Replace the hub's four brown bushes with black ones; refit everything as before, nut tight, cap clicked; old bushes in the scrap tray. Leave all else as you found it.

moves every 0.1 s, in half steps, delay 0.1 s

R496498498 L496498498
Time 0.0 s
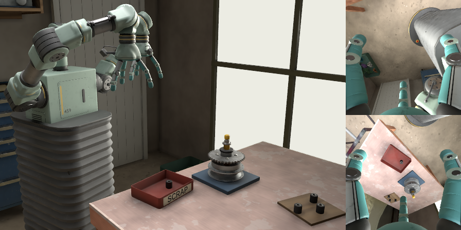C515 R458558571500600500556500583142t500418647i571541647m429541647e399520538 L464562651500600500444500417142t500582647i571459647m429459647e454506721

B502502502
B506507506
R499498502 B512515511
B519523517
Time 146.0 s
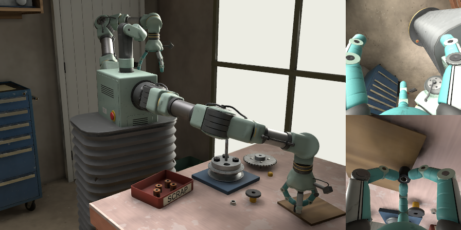C515 R605654517505599515402508482020t500483631i517509632m485509631e534577510 L474562716500600500552500414142t500582647i571459647m429459647e406507736

R489468510500498500500i480490484
R477456522500496500500
R457450546500494500500
R440450565500492500500
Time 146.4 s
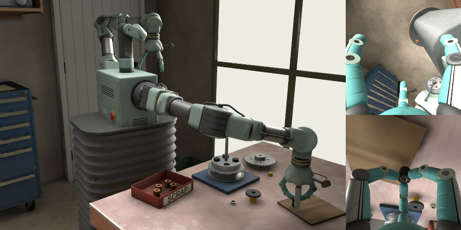C515 R603648519505599516402508480020t500483631i517509632m485509630e532576508 L474562716500600500552500414142t500582647i571459647m429459647e406507736

R426454581500490500500
R419460586500490500500
R418464588502490501500
R418466588502488501500e468494483
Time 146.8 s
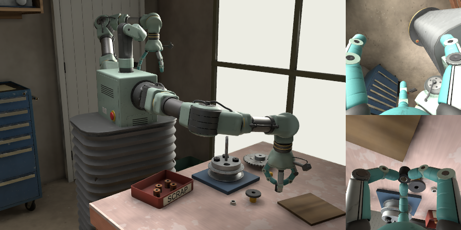C515 R590641533505599515404508475020t500483631i517509632m485509630e522573503 L474562716500600500552500414142t500582647i571459647m429459647e406507736

R420464589502488501500e476498489
R418464588500488500500e482500492
R418464588502490501500i480490483m515489488e489502495
R418464588502490501500
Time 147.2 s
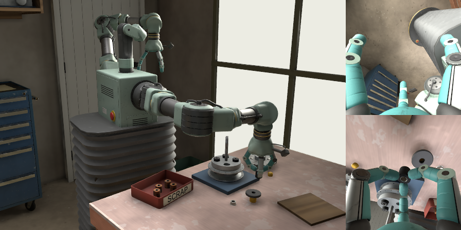C515 R576635549504599516406509468020t500483631i517509632m485509630e517572500 L474562716500600500552500414142t500582647i571459647m429459647e406507736

R420466589502490501500
R419468586499490502500
R422474585499490502500
R428484577502490501500
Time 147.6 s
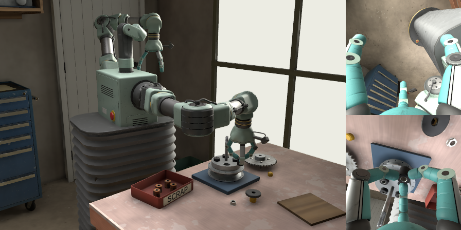C515 R562630565502599516408508462020t500483631i517509632m485509631e517572500 L474562716500600500552500414142t500582647i571459647m429459647e406507736

R444502560502492501500
R462516540502494501500
R480518520
R490512508
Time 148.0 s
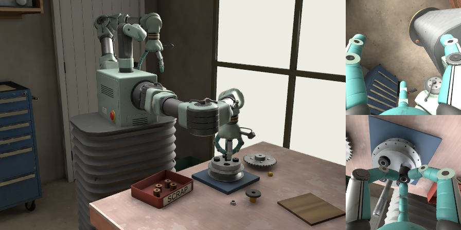C515 R553631575502599516410508458020t500483631i517509632m485509631e521572502 L474562716500600500552500414142t500582647i571459647m429459647e406507736

hold
hold
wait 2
Rt500512493i479490482
R499498497
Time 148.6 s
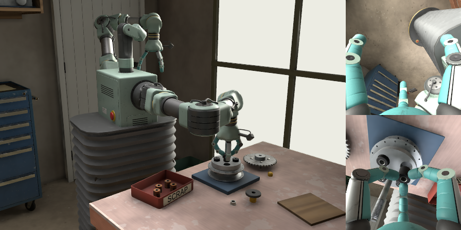C515 R553632576501599517410508458020t500483631i517509632m485509631e522572502 L474562716500600500552500414142t500582647i571459647m429459647e406507736

hold
hold
hold
R497504501t500514491i478489479m518488485
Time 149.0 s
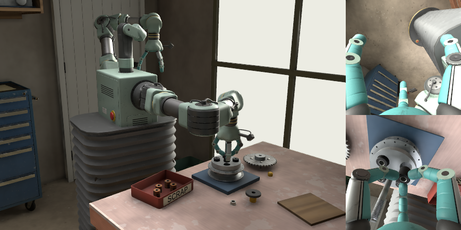C515 R553632575501599517410508458020t500483631i516509632m484509631e521572502 L474562716500600500552500414142t500582647i571459647m429459647e406507736

R497512501498498499500t500515489i476488477m520487483
R497516501t500516489i476487476
R498516499m521487482
R498516499
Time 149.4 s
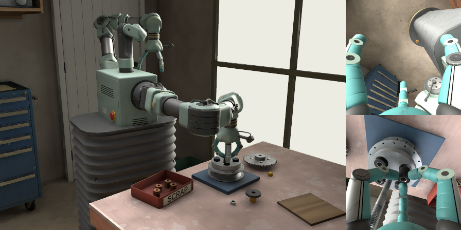C515 R553634575501599516410508457020t500483631i516509632m484509631e522572503 L474562716500600500552500414142t500582647i571459647m429459647e406507736

R498518499
R497520501
R496528500
R496532498
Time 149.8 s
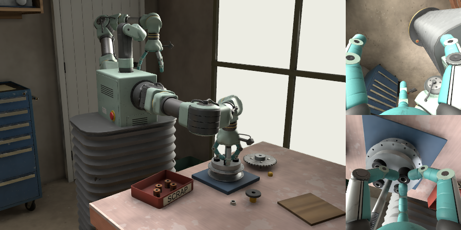C515 R553637575502599516410509457020t500483631i516509631m484508631e522572503 L473562716500600500552500414142t500582647i571459647m429459647e406507736

R496534498
R496528498
Rt500516489i478487480m523488481
hold
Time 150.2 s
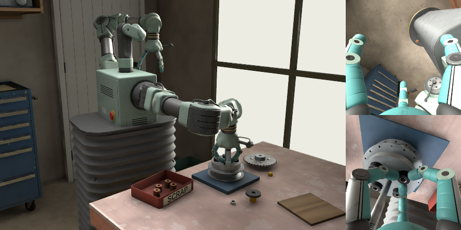C515 R553640575502599516410509457020t500482630i516509630m484508630e522572503 L473562716500600500552500414142t500582647i571459647m429459647e406507736

hold
R497508497
R497500497t500513492i482490486m518490486
R497498497t500504498i493496496m507496496
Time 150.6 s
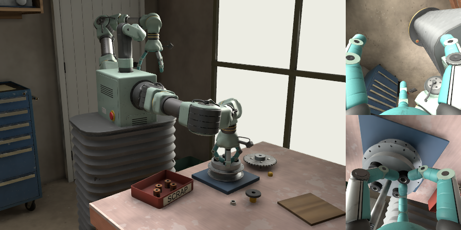C515 R553640576502599516410508457020t500482630i516509631m484508631e523573503 L473562716500600500552500414142t500582647i571459647m429459647e406507736

R499496497t500499500i500501500m499500500
R499494497t500498500i501501500m499501500
R499490497t500500499i500500499m501500500
R499482497t500499500i501500500m500500499
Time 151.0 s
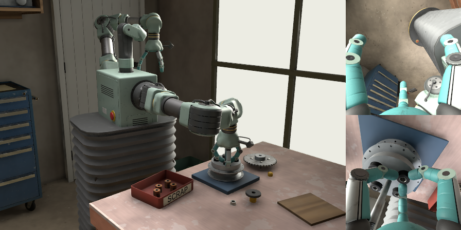C515 R553639575501599516410508457023t500481630i516509631m482509631e522573503 L474562716500600500552500414142t500582647i571459647m429459647e406507736

R498474499t500497500i503502500m498501499
R498462499i503502500
R497448501t500497501i503502501m497503501
R497424501494500499500t500497501i503502501
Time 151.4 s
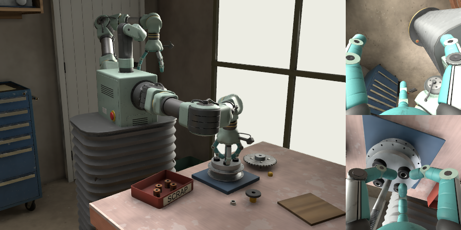C515 R553635575501599516410508457027t500478630i519511631m481510630e522572502 L474562716500600500551500414142t500582647i571459647m429459647e406507736

R498404504487500500500t500498502m498502502
R498394504481500502500t500498501i502501501
R498396504479500502500t500499501m499501501
R497412503481500502500
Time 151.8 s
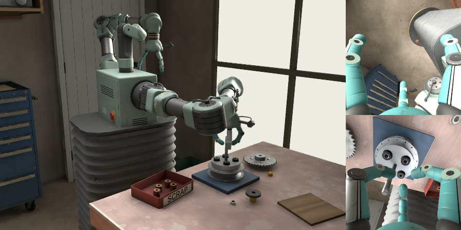C515 R553618575501600508410505457032t500476632i521512632m479512632e526572505 L474562716500600500552500414142t500582647i571459647m429459647e406507736

R495434502486500502500
R495462502
R496482500
hold
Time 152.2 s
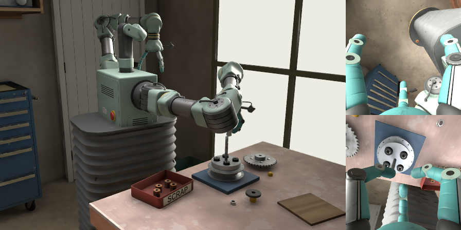C515 R553608575500600501410500457033t500475632i521512632m479512632e535571511 L474562716500600500551500414142t500582647i571459647m429459647e406507736

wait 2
Ri501500501
Rt500493506i506504506m494504506
Rt500478514i521512515m479512515
Rt500456515i534520515m466520515
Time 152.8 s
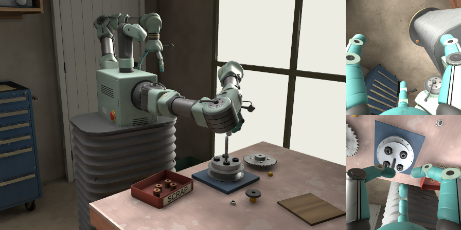C515 R553608575500600500410500457036t500474634i523513634m478513634e535571511 L474562716500600500552500414142t500582647i571459647m429459647e406507736

Rt500454508i539522508m461522508
Rt500465500i531518500m468518500
hold
hold
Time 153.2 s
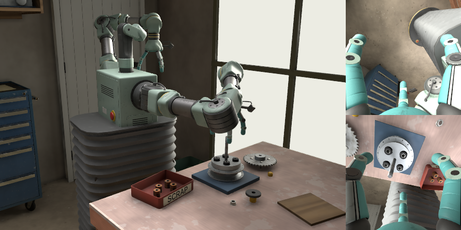C515 R553608575500600500410500456131t500425648i563536648m437536648e535571511 L474562716500600500552500414142t500582647i571459647m429459647e406507736

hold
hold
hold
R511490514498498499500t500512500i492496500m508496500
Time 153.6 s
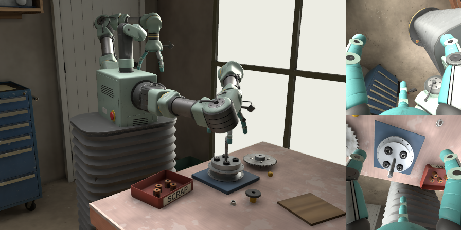C515 R553608575500600500410500456142t500418646i570541647m429541647e535571511 L474562716500600500552500414142t500582647i571459647m429459647e406507736

R526486529498496499500t500513500i489494500m511494500e538496533
R548500553498494499500t500511500i490494500m510494500e556496550
R563522568500492500500t500507500i491494500m509494500e565504560
R574540580500490500500t500505500i490494500m510494500e569512571
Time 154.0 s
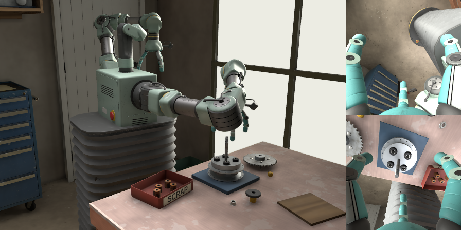C515 R557607580500600500411500455124t500431647i560535647m439535647e541571516 L474561716500600500551500414142t500582647i571459647m429459647e406506736

R575546582501490498500t500505500i490494500m510494500
R575550580501490498500t500506500i490495500m510495500
R574550580501490498500t500507500i490494500m510495500
R575550580501490498500t500508500i490494500m510494500
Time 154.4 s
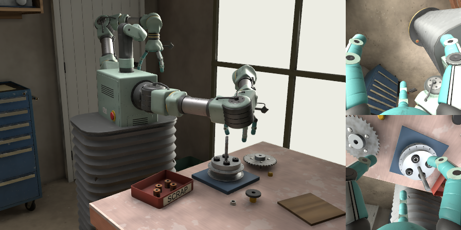C515 R571615594500600500414500449102t500437647i549528647m450529647e553573529 L474562716500600500552500414142t500582647i571459647m429459647e406507736

R575550580499490497500t500508500i490494500m510494500
R575550580501490498500t500508500i496498500m508495500
R572552579501490498500t500508500i496498500m504498500
R566554572501490498500t500508500i497498500m503498500
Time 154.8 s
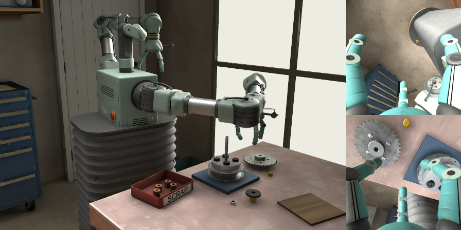C515 R585624608500600499417499444079t500447647i539522647m461522647e562577543 L474562716500600500551500414142t500582647i571459647m429459647e406507736

R558556561501492498500t500502500i495497499m505497499
R539556544501494498500t500513498i481489495m520489495
R523548526501494498500t500505500i499500500m501500500
R510532511t500502500i502501501m497502501
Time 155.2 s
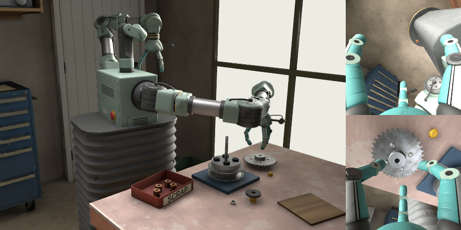C515 R596635620500600499420499440063t500455647i532518646m469518646e567582556 L474562716500600500551500414142t500582647i571459647m429459647e406507736

Rt500499501i509505502m490505502
hold
hold
Rm499501500
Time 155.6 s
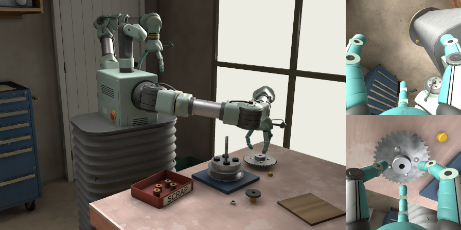C515 R597639621500600500421500438065t500459647i535520647m466520647e567584558 L474562716500600500551500414142t500582647i571459647m429459647e406507736

R497500501t500501500i499500500m501500500
R498520504t500506499i493496499m508496499
R501544507500498500500t500502500i498499500m501499500
R502556505
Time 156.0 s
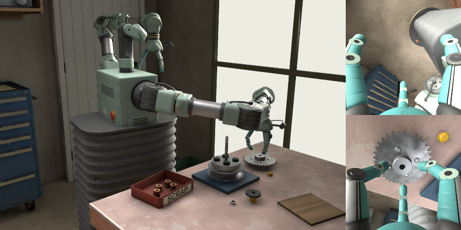C515 R597641622500600500421500438059t500462646i532519646m468518646e567585558 L474562716500600500552500414142t500582647i571459647m429459647e406507736

R501552503
R498532499t500499500
hold
Ri501501500
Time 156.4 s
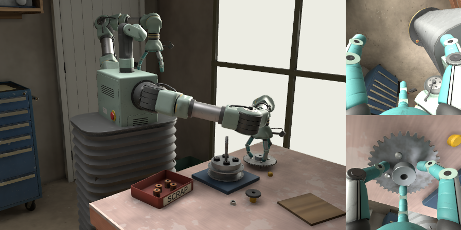C515 R598650622500600499422500438061t500461647i533518646m466519646e567590559 L474562716500600500552500414142t500582647i571459647m429459647e406507736

Rt500505500i496499500m504498500
Rt500512500i489495500m510495500
Rt500512500m510495500
R498498499t500511500i489495500m511495500
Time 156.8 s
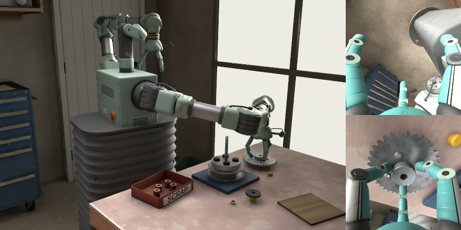C515 R598650622500600500422500438049t500469647i528516647m471516647e567590559 L474562716500600500552500414142t500582647i571459647m429459647e406507736

Rt500505498i493496498m505497498
Rt500517492i478487489m520489490
Rt500528485i465480477m532481479
Rt500532483i462478473m536480475
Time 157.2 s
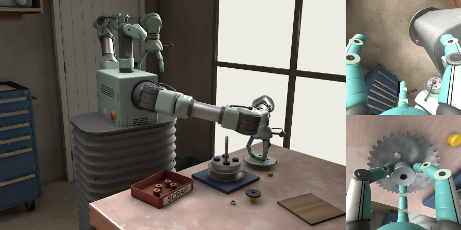C515 R598650622500600499422500438042t500472646i526514647m475514646e567590559 L474562716500600500552500414142t500582647i571459647m429459647e406507736

Ri463479474m536481476
Rt500530484
hold
Ri463479475
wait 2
R498490499502500501500
R498484499
R498480499
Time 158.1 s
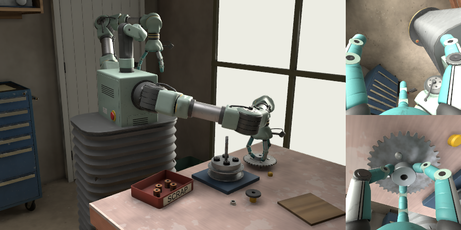C515 R598650622500600499422499437041t500473646i526514646m475514646e567590559 L474562716500600500552500414142t500582647i571459647m429459647e406507736

R497472501503500499500
R494456499
R489438495
R479408484
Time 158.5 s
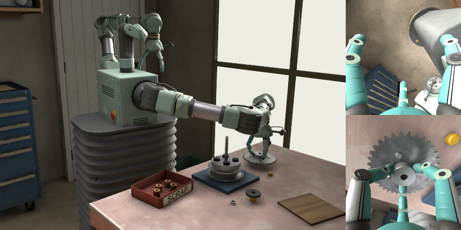C515 R598646622500600500422500437040t500473646i526514646m475513646e567589559 L474562716500600500551500414142t500582647i571459647m429459647e406507736

R465394471
R452388461500498500500
R444392455
R440394453
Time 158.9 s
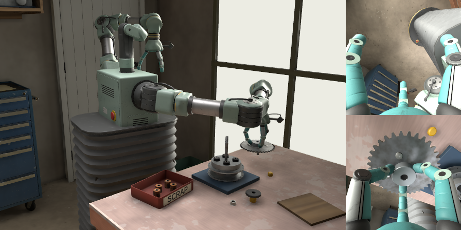C515 R592630617500600501422501437040t500473646i526515646m475513646e566580553 L474562716500600500552500414142t500582647i571459647m429459647e406507736

R438394452i463478474m536483477
R437396450
R437396450500498500500
R435400449
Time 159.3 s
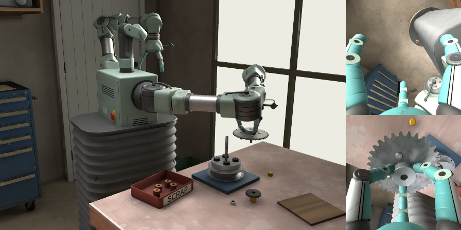C515 R581612608500600501423501437040t500473646i526514646m475514646e562571543 L474562716500600500552500414142t500582647i571459647m429459647e406507736

R432406447
R423426438
R414446432
R411472429499498502500
